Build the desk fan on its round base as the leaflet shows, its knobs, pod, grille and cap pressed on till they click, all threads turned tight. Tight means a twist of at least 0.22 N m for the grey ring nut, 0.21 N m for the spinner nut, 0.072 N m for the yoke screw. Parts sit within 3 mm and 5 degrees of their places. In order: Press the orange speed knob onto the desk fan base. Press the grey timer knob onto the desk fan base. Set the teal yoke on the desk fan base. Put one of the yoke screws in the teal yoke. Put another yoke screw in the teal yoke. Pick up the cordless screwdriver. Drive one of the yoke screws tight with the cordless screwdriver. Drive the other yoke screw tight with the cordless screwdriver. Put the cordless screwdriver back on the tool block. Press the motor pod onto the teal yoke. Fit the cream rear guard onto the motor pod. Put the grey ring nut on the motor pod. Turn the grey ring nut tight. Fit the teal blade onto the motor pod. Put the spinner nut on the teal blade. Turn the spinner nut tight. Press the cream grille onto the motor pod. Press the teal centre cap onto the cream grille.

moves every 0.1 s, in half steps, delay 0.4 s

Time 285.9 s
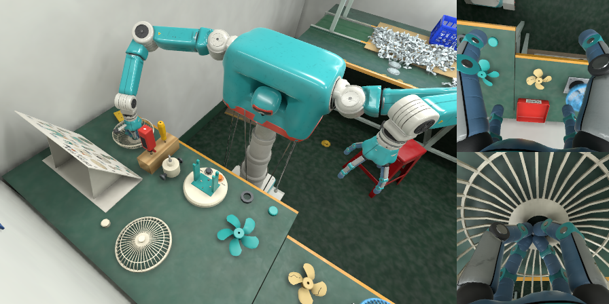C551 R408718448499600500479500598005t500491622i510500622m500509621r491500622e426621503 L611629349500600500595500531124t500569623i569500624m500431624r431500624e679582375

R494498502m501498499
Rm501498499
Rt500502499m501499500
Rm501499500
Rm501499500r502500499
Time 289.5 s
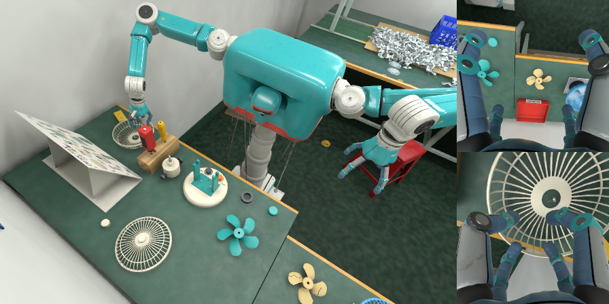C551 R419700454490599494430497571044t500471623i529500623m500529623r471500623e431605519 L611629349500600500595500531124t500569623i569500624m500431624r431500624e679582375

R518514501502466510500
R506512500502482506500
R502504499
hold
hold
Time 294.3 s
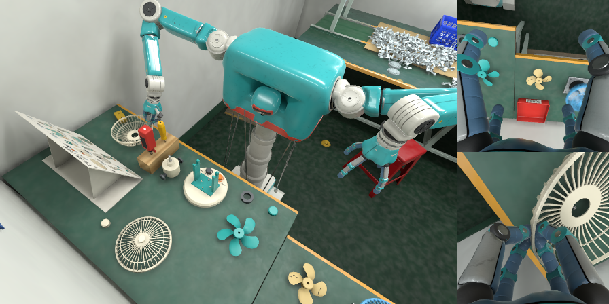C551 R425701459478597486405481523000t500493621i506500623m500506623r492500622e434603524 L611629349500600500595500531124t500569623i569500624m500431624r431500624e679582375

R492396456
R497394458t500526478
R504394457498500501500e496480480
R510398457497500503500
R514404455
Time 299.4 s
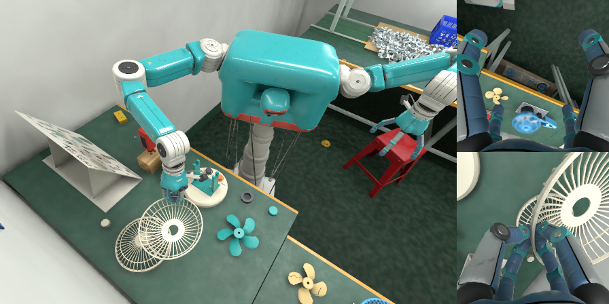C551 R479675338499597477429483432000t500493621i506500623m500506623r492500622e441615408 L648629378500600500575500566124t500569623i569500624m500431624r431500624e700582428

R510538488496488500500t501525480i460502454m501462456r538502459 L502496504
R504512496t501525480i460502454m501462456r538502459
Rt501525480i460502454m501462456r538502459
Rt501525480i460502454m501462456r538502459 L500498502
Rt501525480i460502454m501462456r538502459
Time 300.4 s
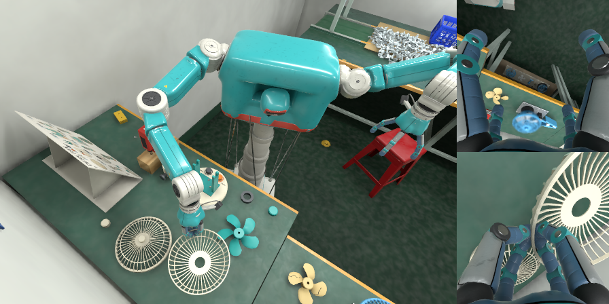C551 R491692323506597475448481417000t500493621i506500623m500506623r492500622e454626399 L649629378500600500576500566124t500569623i569500624m500431624r431500624e700582428

R500550504t501525480i460502453m501462455r538502458
R502552502t501525480i460502453m501462455r538502458
R500546502t501525480i460502453m501462455r538502458
R500532502t501524480i460502453m501462455r538502458
R500520502t501524480i460502453m501462455r538502458
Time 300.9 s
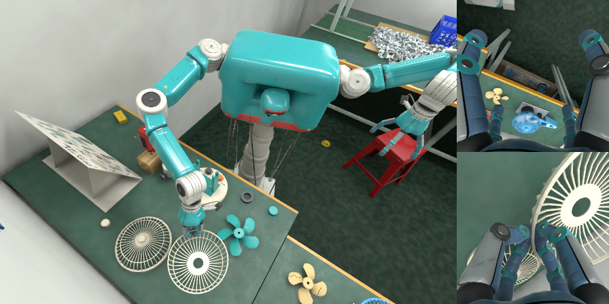C551 R490700324501595469449474418000t500493621i506500623m500506623r492500622e453630400 L648629378500600500576500566124t500569623i569500624m500431624r431500624e700582428

R500512500t501524480i460502453m501462455r538502458
R502508502t501524481i460502453m501462456r538502459
R500504502t501524481i460502453m501462456r538502459
Rt501524481i460502453m501462456r538502459
Rt501524481i460502453m501462456r538502459
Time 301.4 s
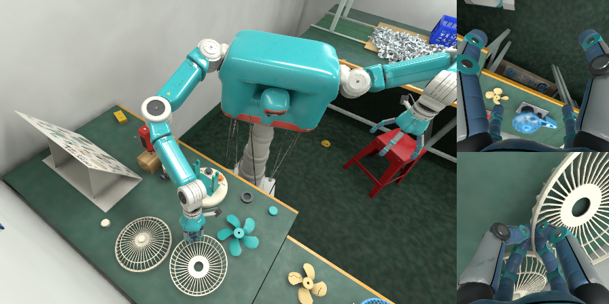C551 R490710324501595469449474418000t500493621i506500623m500506623r492500622e456635400 L649629378500600500576500566124t500569623i569500624m500431624r431500624e700582428

Rt501524481i460502453m501462456r538502459
Rt501524481i460502453m501462456r538502459
R500498500t501524481i460502453m501462456r538502459
R500500500t501524481i460502453m501462456r538502459
R502500502t501524481i460502453m502462456r538502459
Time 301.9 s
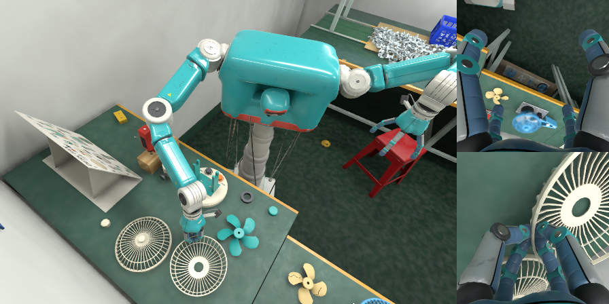C551 R490711324501595469449474418000t500493621i506500623m500506623r492500622e456636400 L649629378500600500576500566124t500569623i569500624m500431624r431500624e700582428

Rt501524481i460502453m502462456r538502459
Rt501524481i460502453m502462456r538502459
Rt501524481i460502453m502462456r538502459
Rt501517489i469502473m502470474r529502476
Rt500504498i491501495m500492495r508501496
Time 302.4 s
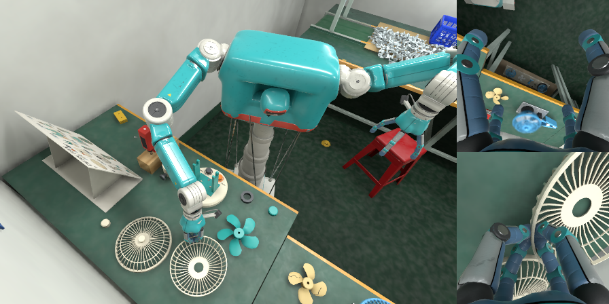C551 R490712324501595469449474418000t500493621i506500623m500506623r492500622e456636400 L649629378500600500576500566124t500569623i569500624m500431624r431500624e700582428

Rt500499500i501500500m500501500r499500500
Rt500498500i502500500m500502500r497500500
Rt500497499i503500499m500503499r497500499
Rt500495499i506500499m500506499r495500499
Rt500484500i518500499m500518499r485500500
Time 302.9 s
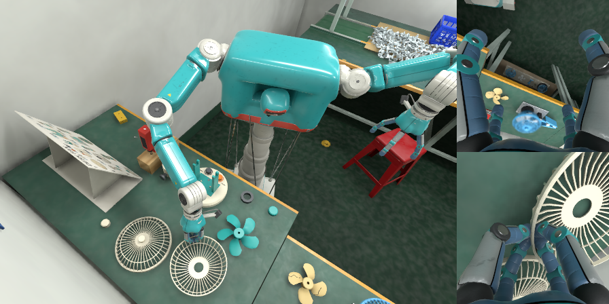C551 R490712324501595469449474418002t500492622i507500623m500507623r491500622e456636400 L649629378500600500576500566124t500569623i569500624m500431624r431500624e700582428

Rt500482501i522500499m500519500r482500501
Rt500489501i515500500m500514500r488500501
Rt500496501i506500501m500506501
hold
hold
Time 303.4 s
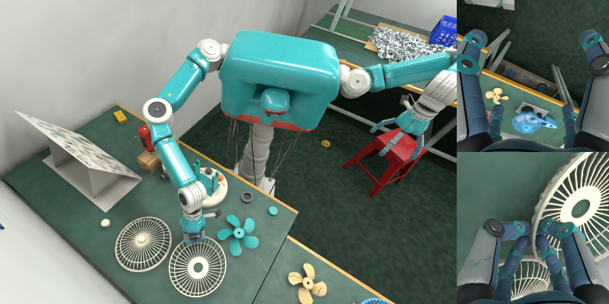C551 R490712324501595469449474418023t500481622i517500622m500517622r482500622e456636400 L649629378500600500576500566124t500569623i569500624m500431624r431500624e700582428

Ri499500500
hold
R500492502
R500478508
R498460514
R498442520504500502500
R488428522508500502500e474452506
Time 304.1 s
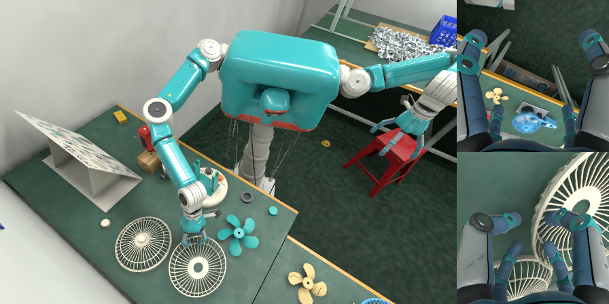C551 R490712324501595469449474418040t500473623i527500623m500527623r473500623e456636400 L649629378500600500576500566124t500569623i569500624m500431624r431500624e700582428

R462422522514500500500e468446512
R436422524520500500500
R424420522524500500500
R424422520524500500500
R430424520522500500500
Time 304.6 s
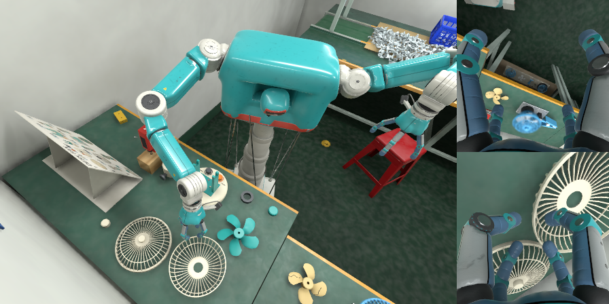C551 R488698328500596472450476417040t500473623i527500623m500527623r473500623e449625402 L649629378500600500576500566124t500569623i569500624m500431624r431500624e700582428

R438432520520500500500
R450446518518500500500
R466464514512500500500
R484480506506500500500
hold
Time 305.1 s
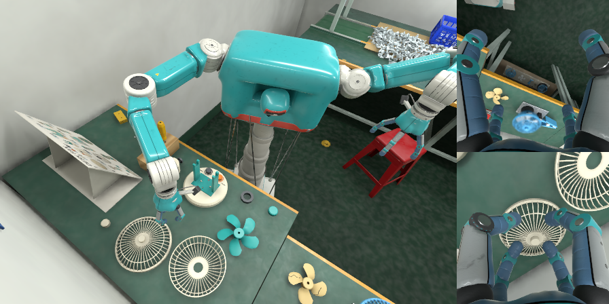C551 R469678334500600492450494414040t500473623i527500623m500527623r473500623e443615406 L649629378500600500576500566124t500569623i569500624m500431624r431500624e700582428

R500498502
hold
Rt500499500i501500501m500501500r499500501
Rt500491503i511500502m500509502r487500503
Rt500475505i531500503m500525504r466500503
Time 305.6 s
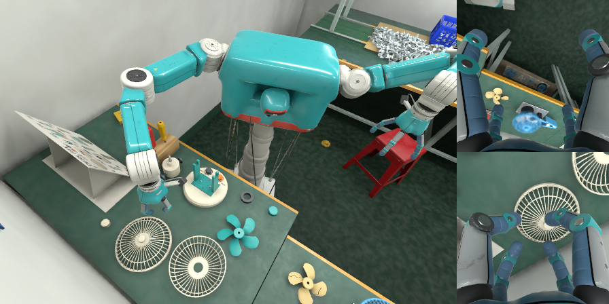C551 R462672336501600500450501414040t500473623i527500623m500527623r473500623e443613406 L649629378500600500576500566124t500569623i569500624m500431624r431500624e700582428

Rt500466502i552500495m500538501r445500493
Rt500464497i557500484m500537497r444500484
Ri542500482m500525496
Rt500487497m500513497
Ri510500493r492500493
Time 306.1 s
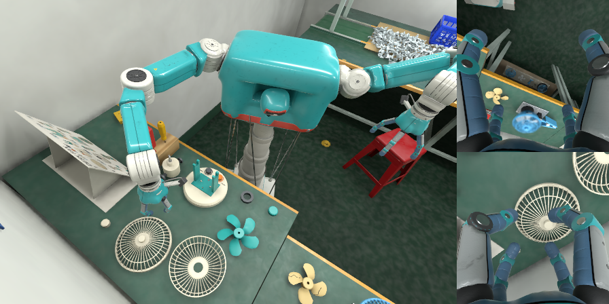C551 R462672336500600500450500414070t500458627i545500627m500541627r454500627e443613406 L649629378500600500576500566124t500569623i569500624m500431624r431500624e700582428

hold
hold
B500500499
B500500497
B500500495
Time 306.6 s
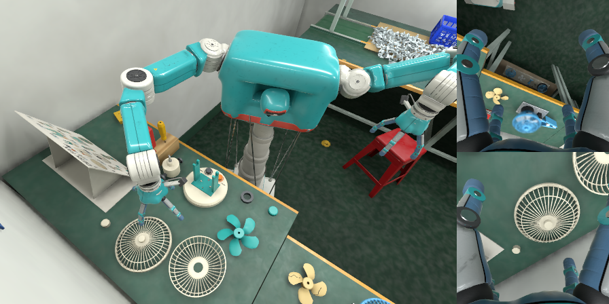C551 R462672336500600500450500414126t500427623i596500609m500573623r406500610e443613406 L649629378500600500576500566124t500569623i569500624m500431624r431500624e700582428

B500500492
B500500489
B500500488
B499499487
B499499486
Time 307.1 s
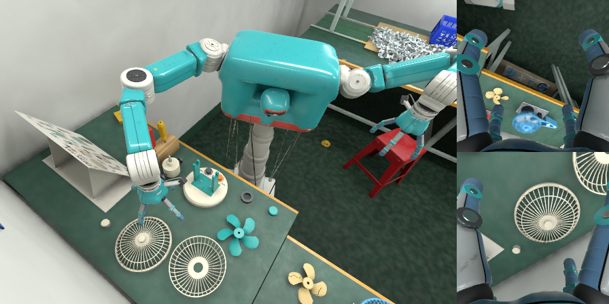C551 R462672337500600500449500414126t500427623i595500610m500573623r404500608e443613407 L648629377500600500576500565124t500569623i569500624m500431624r431500624e700582427

B500498485
B500497484
B500497484
B500496483
B499495483
